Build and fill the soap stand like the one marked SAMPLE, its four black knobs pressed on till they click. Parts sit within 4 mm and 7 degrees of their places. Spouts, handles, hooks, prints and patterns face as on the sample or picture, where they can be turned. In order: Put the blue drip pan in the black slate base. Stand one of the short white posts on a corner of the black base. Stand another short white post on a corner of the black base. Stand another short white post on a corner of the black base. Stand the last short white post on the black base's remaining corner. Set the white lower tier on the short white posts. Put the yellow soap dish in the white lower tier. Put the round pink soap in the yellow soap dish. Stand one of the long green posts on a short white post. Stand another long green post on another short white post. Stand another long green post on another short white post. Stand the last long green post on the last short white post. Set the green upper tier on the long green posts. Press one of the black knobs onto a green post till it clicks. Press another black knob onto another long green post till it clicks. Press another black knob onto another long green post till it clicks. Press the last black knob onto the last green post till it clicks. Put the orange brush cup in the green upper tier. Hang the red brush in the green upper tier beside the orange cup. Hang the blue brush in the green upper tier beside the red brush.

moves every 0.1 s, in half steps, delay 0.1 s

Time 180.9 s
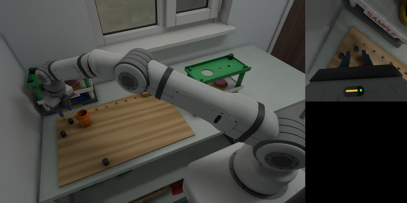C544 R393651392485598508547500588036e486573353

R500516500
hold
R500500500
hold
hold
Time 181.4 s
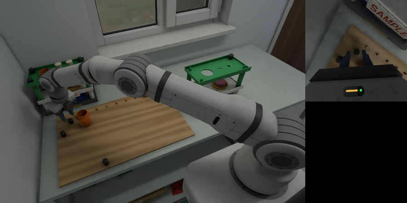C544 R393659391484598508547500588036e486576354

hold
R502516500
R504530500500498498500
R504536500
R500528500
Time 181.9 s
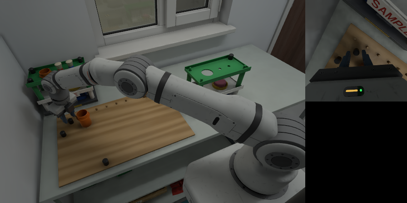C544 R394663392485599508547500588036e485577354

R500514500
hold
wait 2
R500500500500500500475
hold
hold
